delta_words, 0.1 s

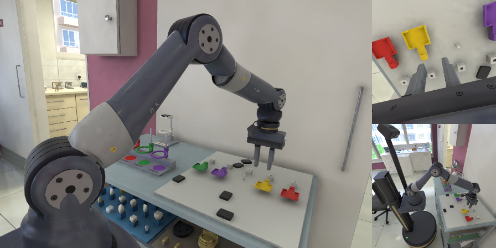R 273 300 693, 2 100 3, -84 0 54, 31. Base. Camera 383, 1 24 97, 100 -4 0

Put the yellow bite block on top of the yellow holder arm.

R right 18 down 29 near 10 tipaway 0
